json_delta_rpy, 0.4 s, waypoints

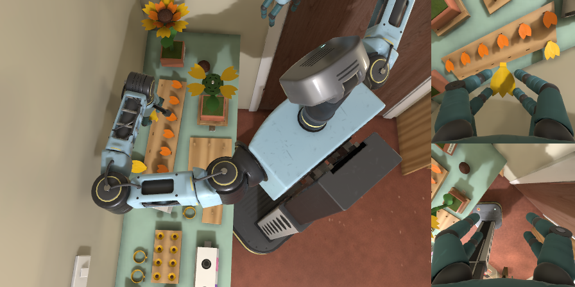R 397 -245 353, 1 0 -100, -1 -100 0, 74, tips 19 -45 131, 19 45 131, -19 45 131, -19 -45 131. L 451 251 176, 7 3 -100, -35 94 0, 34, tips 19 25 131, 19 -25 131, -19 -26 132, -19 25 131. Base. Camera -39 364 1284, 23 -19 -95, -63 -78 0

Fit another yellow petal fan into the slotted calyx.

{"right": {"position": {"x": 0.1, "y": -0.2, "z": 0.0}, "rotation": {"roll": 0.1, "pitch": 0.0, "yaw": 0.0}, "thumb": {"thumb_x": 0.0, "thumb_y": -0.8, "thumb_z": -0.1}, "index": {"index_x": 0.0, "index_y": 0.9, "index_z": -0.1}, "middle": {"middle_x": 0.0, "middle_y": 0.9, "middle_z": -0.1}, "ring": {"ring_x": 0.0, "ring_y": -0.8, "ring_z": -0.1}}, "left": {"position": {"x": 12.7, "y": -101.2, "z": 85.2}, "rotation": {"roll": -0.1, "pitch": 0.3, "yaw": -22.7}, "thumb": {"thumb_x": 0.0, "thumb_y": -0.1, "thumb_z": 0.0}, "index": {"index_x": 0.0, "index_y": -0.4, "index_z": 0.1}, "middle": {"middle_x": 0.0, "middle_y": 2.6, "middle_z": -0.6}, "ring": {"ring_x": 0.0, "ring_y": -2.1, "ring_z": -0.6}}, "base": {"forward": 0.0, "left": 0.1, "turn_left": 0.0}}
